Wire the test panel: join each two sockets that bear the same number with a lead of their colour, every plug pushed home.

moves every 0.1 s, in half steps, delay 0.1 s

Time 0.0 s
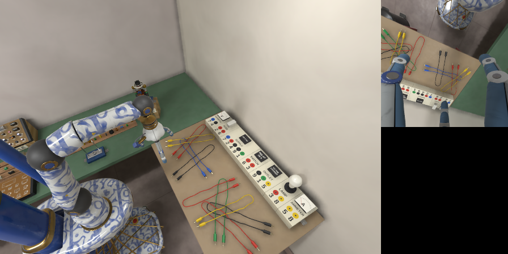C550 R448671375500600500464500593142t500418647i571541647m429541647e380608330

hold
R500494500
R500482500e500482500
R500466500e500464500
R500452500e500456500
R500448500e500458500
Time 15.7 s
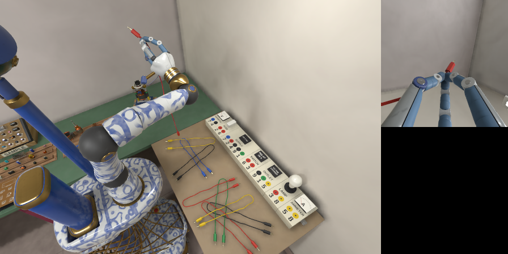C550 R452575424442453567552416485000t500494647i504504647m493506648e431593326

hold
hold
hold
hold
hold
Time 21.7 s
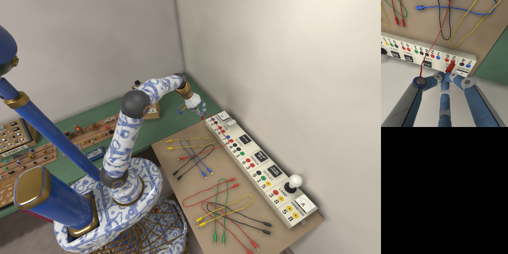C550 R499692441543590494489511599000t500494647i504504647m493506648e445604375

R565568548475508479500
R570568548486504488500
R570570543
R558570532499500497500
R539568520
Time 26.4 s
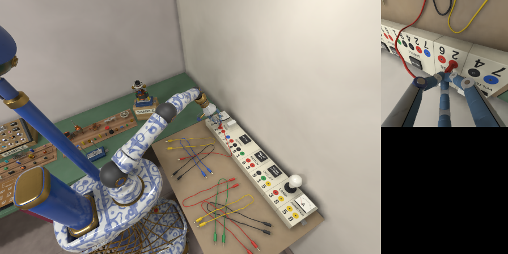C550 R524730457551583477497529596000t500494648i503504646m493504648e458648405

R502516501512500520500m519489487
R502520501507500513500
R502524501
R503524499
R501526498
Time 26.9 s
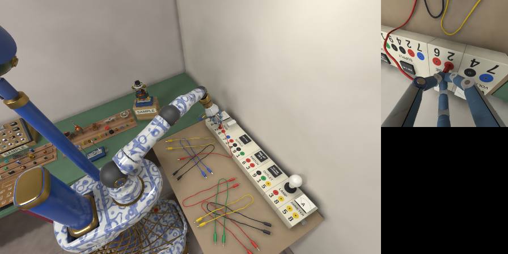C550 R524732458541589482494522597000t500494648i503504647m492501647e462649401

R503528499
R501530498t500512494i489491492m516495492
Rt500508496i494494496m510498496
Rm511498496
hold
R504528497
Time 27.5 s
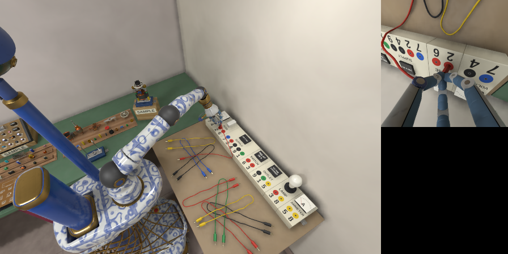C550 R524733458542589483494522597000t500493648i503504647m491500646e462649402

hold
R504526497
R504514497
R504502497m510498496
R504500497500500504500t500504497i498497497m506500497
R501498498t500495498i506502499m498505499
R498492499t500490499i511505500m493508500
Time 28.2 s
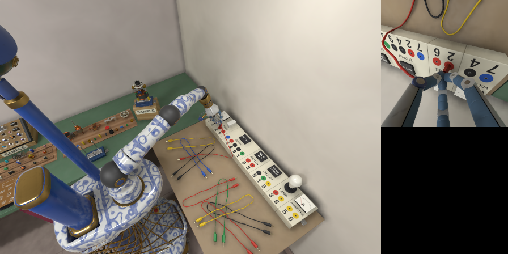C550 R524732458541590482494522597000t500493648i504504647m491500646e462649401

R497486501t500489500i511504501m493508501
R497488501t500491501m494507501
Rt500497500m498503500
hold
Rt500501500
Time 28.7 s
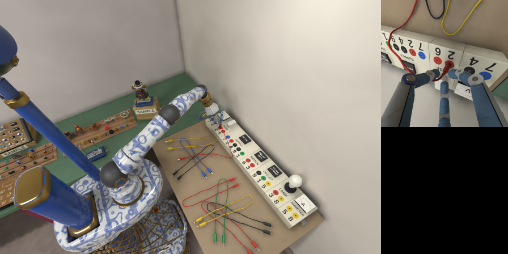C550 R524730458540590482494522597021t500481647i515509647m484509647e462648401

R498496499
R489472496
R477444492501498503500
R463436475502492517500e510438457
R453446458502486533500
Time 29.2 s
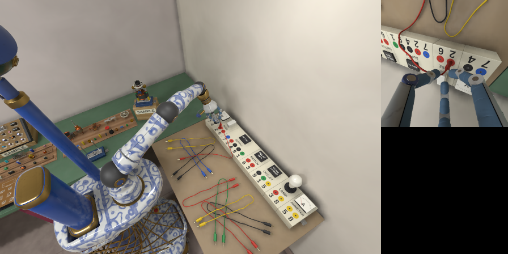C550 R520722456538591483492521597020t500481647i516509647m484509646e461641399

R453464444504482543500
R453480440503482548500
R455492441504480550500
R458502440504480550500
R461508442504480550500
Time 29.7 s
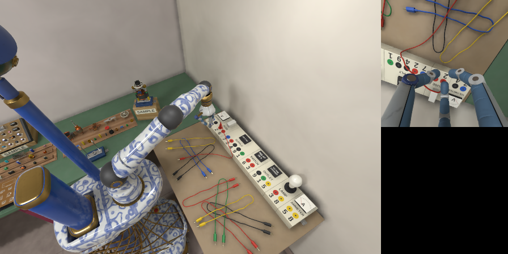C550 R506715441501600490469510594020t500481647i516509647m484509646e468629380

R460512444505478553500
R462518445505478553500
R464524446505480553500
R463532447504480550500e537564470
R462542449504478550500e534576476
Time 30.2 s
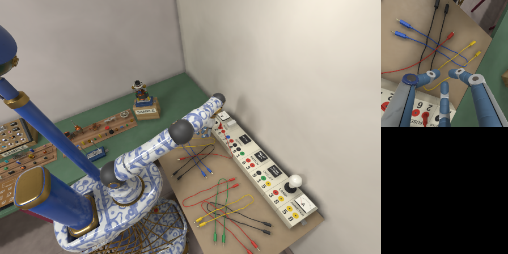C550 R494720426458590490451487586020t500481647i516509647m484509646e478637368

R462554454505480549500
R462564461504482543500
R465566469502486533500
R469562478500492521500
R476550485500496509500
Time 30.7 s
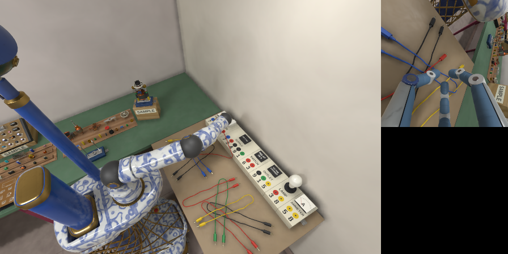C550 R483735415429569484447464577020t500481647i516509647m484509646e485658364

R483536493
R492520498
R496510500
hold
hold
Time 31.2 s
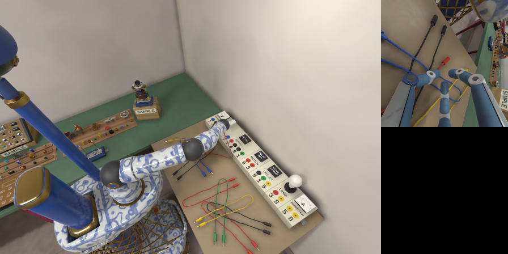C550 R479742413428567483447463576020t500481647i516509647m484509646e485663364

hold
R485510494
R469522490500502500500
R463530489
R466536491500502500500
R476536494
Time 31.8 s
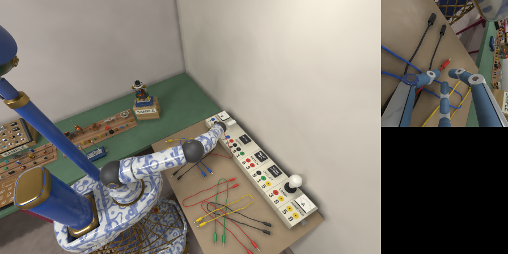C550 R474747412428567483448463577020t500481647i516509647m484509646e486663361

R486530497
R494520499
R497514498t500503500i497498500m502499500
R498510499t500505500i495497500m504498500
Rt500504500i495497499m504497500
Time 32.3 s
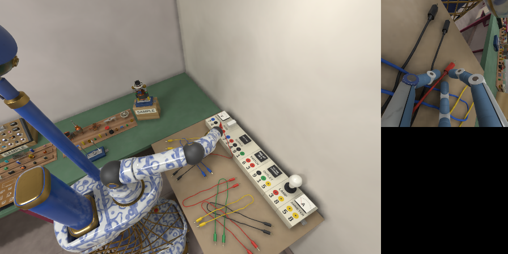C550 R470754410427567484448463577019t500483646i515508647m485509646e486666361

R499506502t500503501i494497499m504497500
R500506500t500503501i495498500m503497500
R500506500t500503501i496498500m503497500
Rt500503501i496498500m503496500
Rt500503501i495497500m503496500
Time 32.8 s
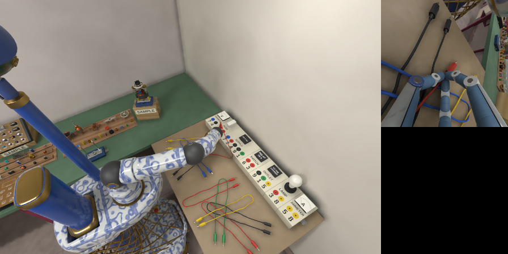C550 R470755411428567484448463577003t500492646i508505647m491508647e486666361

Rt500504501m504495500
Rt500505500i494496499m505495499
Rt500501500i493495498m506494499
R497504501t500504498i493495496m506494497
R496498500t500508496i488492493m510491494
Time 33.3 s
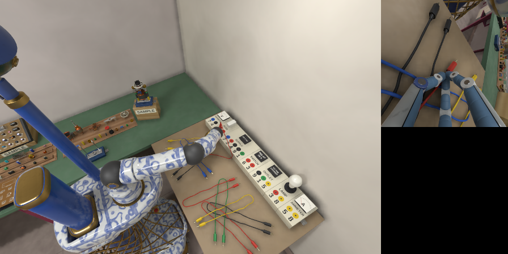C550 R471754411428567484448463577000t500494648i506505649m493507649e486666361

R494490499t500509496i489493493m510492493
R492474498m510492493e502484485
R490460497t500508496i491493494m509492494
R490456497t500506497i493494495m507493495
R489460499
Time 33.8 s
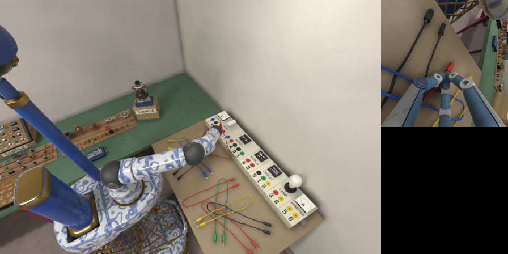C550 R469749410428567484448463577000t500494648i504504649m493507649e486663359

R494472499
R498486499
R500494500
hold
hold
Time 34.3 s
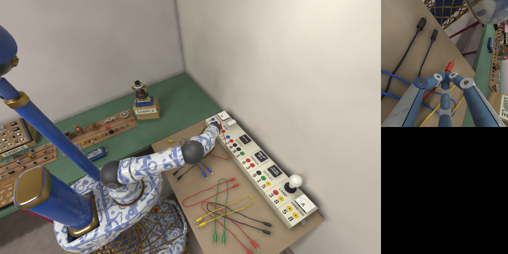C550 R467743410428567484448463577000t500494648i504504648m493507649e486658357

hold
hold
R500474500505498496500
R504448500509494491500
R515432502516488484500
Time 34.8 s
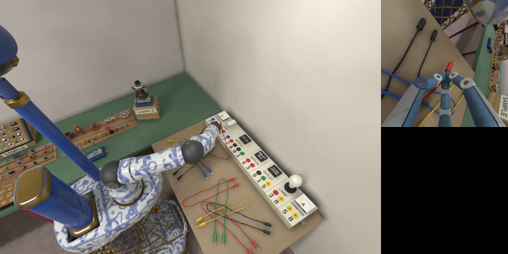C550 R467741410429568484447463576000t500494648i504504648m493507649e486655356

R526426503523482479500
R537424504528478474500
R547430506530476471500
R553438507531474469500e480450462
R556446506534474468500t500507497i492494495m508493495
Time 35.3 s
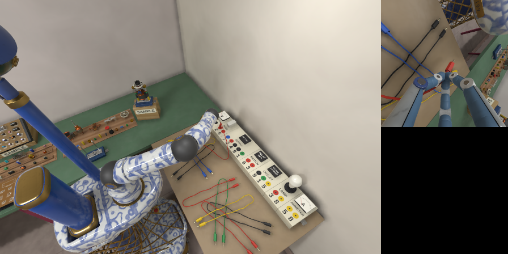C550 R476722411448585491427461557000t500494648i504504648m493507649e481636348

R559456505534476468500m507493495
R561462506534476468500m508493495
R562466507534476468500m507493495
R563468505534474468500
R563472505532474467500m508493495
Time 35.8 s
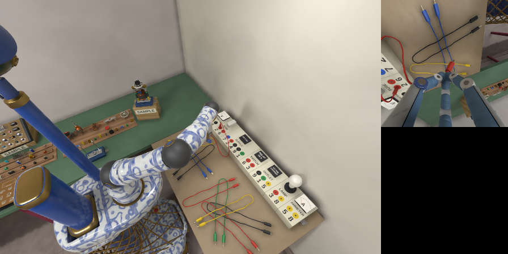C550 R494710414476596511407474525000t500494648i504504648m493507649e476628336

R566476509535476467500t500508496i491493494m509492494
R569480508535476467500i490492494m510491494
R571482508534476468500t500509495i489492493m511491493
R575486514534476468500t500510495i488491492m511491492e511546456
R577492518534476468500
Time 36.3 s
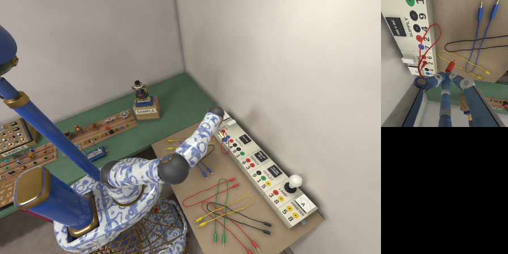C550 R513703417499592538400501497000t500495648i504504648m493507649e475630323

R583498523533476470500
R586506527530480471500
R577534531523486479500
R564562529517490486500
R538578519508496493500
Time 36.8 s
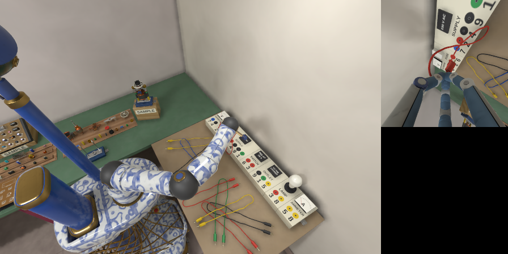C550 R536704424511577563407529480000t500495648i504505648m493507648e481649319

R512578507502500497500
R499562502
R499544502t500509496i490492494m510491494
R500526500t500507497i492493495m507493495e500520496
R498510499t500506497i493494495e500514496
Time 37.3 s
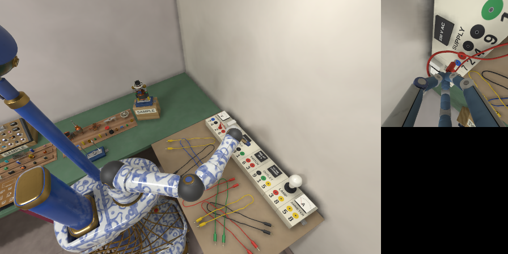C550 R541722427512574566408534479000t500495648i504505648m493507649e485661322

Rm507493495e499504497
hold
R500500500
hold
R500502500
R502506497495500504500
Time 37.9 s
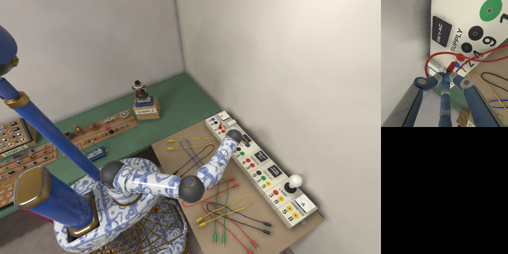C550 R540723427512574566408533479000t500495648i504505648m493507649e485663322

R503510495493500508500
R502510497494500506500
R501506498495500504500
hold
R500500500500500500500
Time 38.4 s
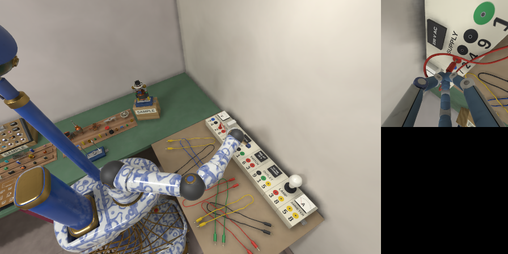C550 R541725426509578562407528478000t500495648i504505648m493507649e485663324

hold
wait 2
R502500501
R501502503
R500504504
R497506505
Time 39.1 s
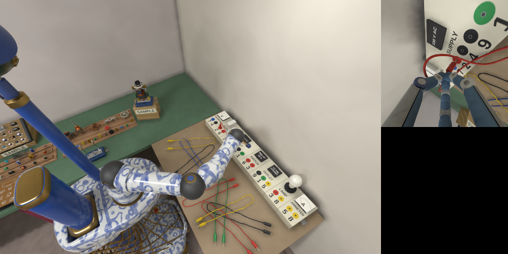C550 R541726426509578562407528478000t500495648i504505648m493507649e486663325

R497506505
R497504505
R500508500
R502512497
hold
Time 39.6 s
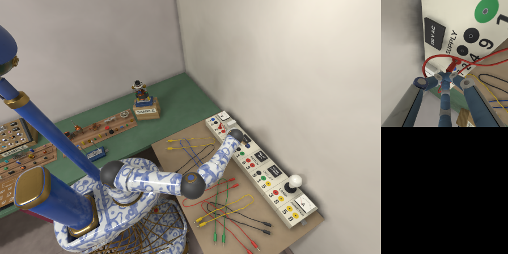C550 R541728427509578562407528478000t500494648i504505648m493507648e486664325

Rt500507497i492493495m508493495
Rt500508496i492493495m509493495
Ri491493494m510492494
Rt500509496i490492494
Rt500510495i489492493m511492493
R500504500t500512494i487490491m514490491
R500508500t500509496i490492494m510492494
R498512499
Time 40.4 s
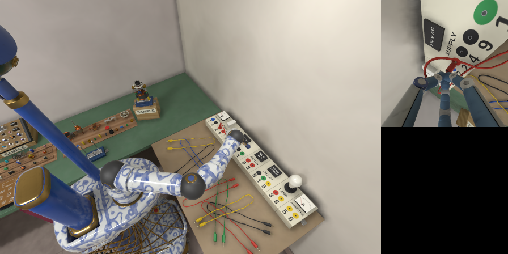C550 R541728427509577563407528478000t500494648i504504648m493506648e486665325

R498514499496500500500
R500514500493500501500t500511495i489492493m513493493
R497512501484500500500t500512493i488491491m514494492
R495510502474498502500t500513493i487490491m515494491
R495510502470498501500t500513493i486490490m516493491
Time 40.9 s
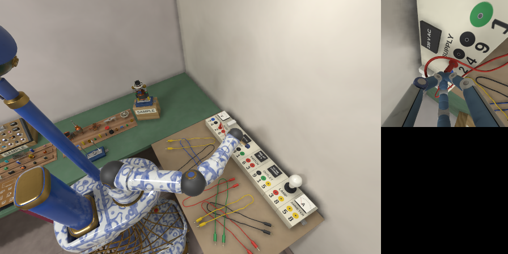C550 R540730427509582556407527476000t500494648i503503648m492502648e486663328

R497512501474500502500t500510495i490493494m513496494
R498518499484500500500t500509496i492493495m511496495
R500524500
R501528503
R501532503
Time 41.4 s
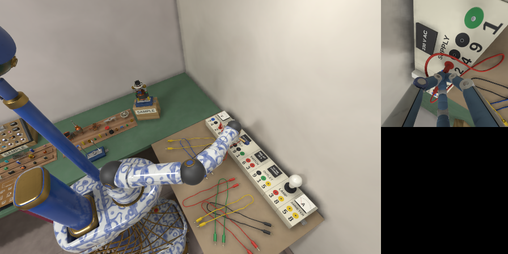C550 R540732426509589544407523472000t500493648i502505648m491500647e487657336

R499526502
R501528503t500510495i491492494m513499495
Rt500511494i490491493m514498494
Rt500512494i489490492m516498494
Rt500513493i488490491m517497493
Rt500514493i487489490m518497492
R501524503t500515492i486489489m519496491
R501512503i486488489m520495490
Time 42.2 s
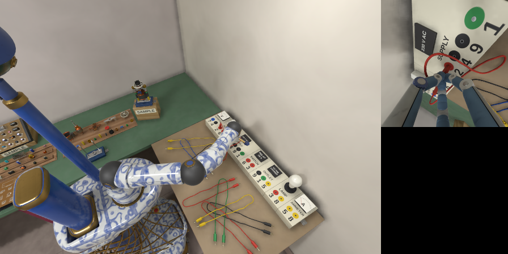C550 R540732426509589545407523472000t500493648i501505647m490499647e487658336

R501502503t500516492m519493490
R498498503t500509494i492492492m513497493
R499496502t500497497i505499497m501503497
R498490499t500489498i513504499m493508499
R499484497t500488499i513504500m492509500
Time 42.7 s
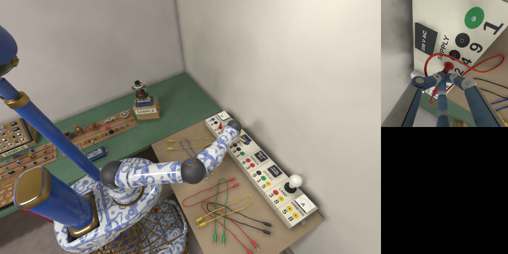C550 R540732427508590543407522471001t500492646i504505646m489500646e487657337

Rt500489500m494509501
R499496497t500493501i505502501m498504501
hold
hold
Rt500500501
R499500502e497474514
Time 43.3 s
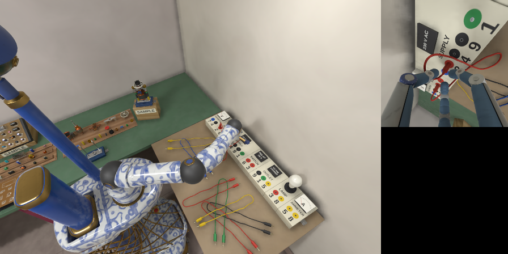C550 R540730426508590543407522471022t500479647i516509646m484509646e486656336

Rt500501500e492448527
R499500502t500502499e488442534
Rt500502499e486446538
R500498500t500502500e485452540
R499498502e484458541
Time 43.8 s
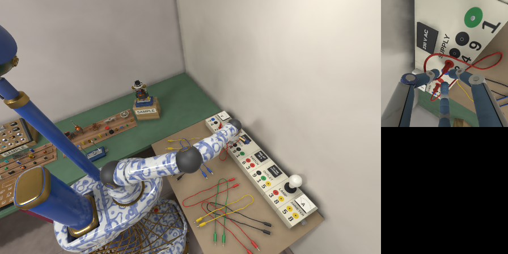C550 R540730426508590543407522472021t500480646i516509647m484509646e484644343

Re483462543
Re483468543
R500498500e488480530
Re496492511
hold
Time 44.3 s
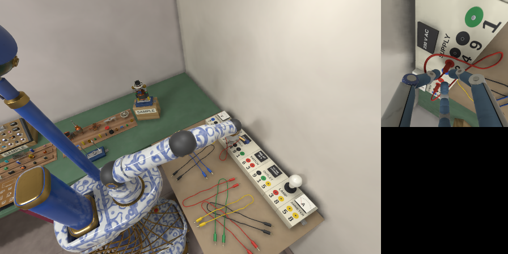C550 R540730426508590543407522472020t500482647i516509647m484509646e480635353

hold
hold
R491474491e495484481
R479450479e487468458
R458440468e476454441
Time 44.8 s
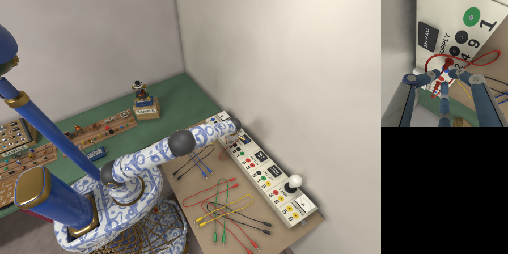C550 R539726425508590543407522472020t500482647i516509647m484509646e479633352

R438442463e468446430
R427452462e465450428
R426464464e463458438
R436474471
R448484478
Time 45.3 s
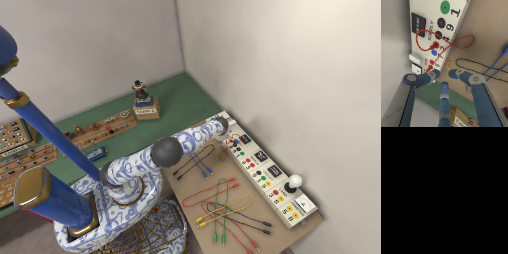C550 R521713415509590543407523472020t500482647i516509647m484509646e470620334

R460490485
R472494489
R485496494
hold
hold
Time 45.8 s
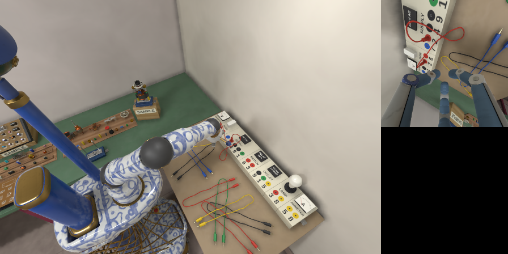C550 R513711412509590543407522472020t500482647i516509647m484509646e464613330

hold
B500497500
B500490500
B500480500
R502500497 B500470500
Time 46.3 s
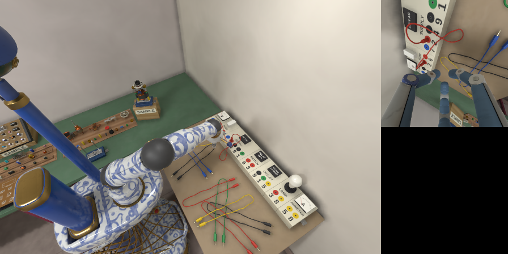C550 R514711410508590543407522472020t500482647i516509647m484509646e465614328

B500461500
B500455500
B500451500
B499450500
B499451500
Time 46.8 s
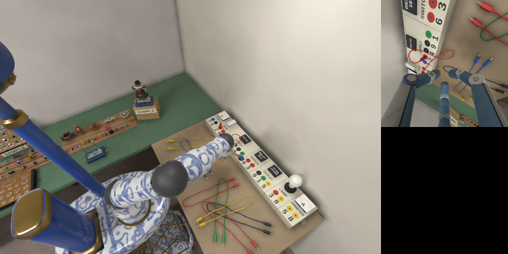C550 R526711388508590543407522472020t500482647i516509647m484509646e475614309

B500454500
B500461500
B500469500
B500478500
B500489500
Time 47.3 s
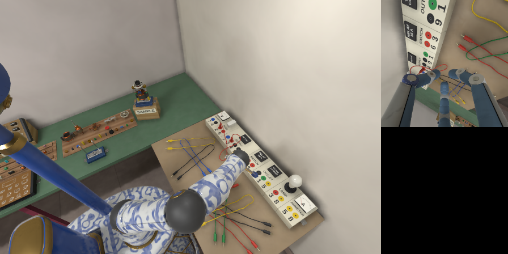C550 R536711369508590543407522472020t500482647i516509647m484509646e486614288

hold
hold
hold
hold
R500472488
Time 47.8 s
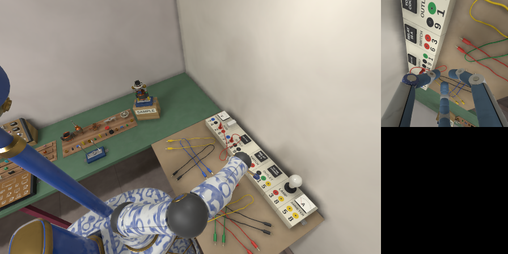C550 R536711368508590543407522472020t500482647i516509647m484509646e487614286

R498448474498498499500e475484470
R502450455488488493500e477484471
R507468442476476486500e481488480
R510492441469470483500e490494490
R510508444467468482500
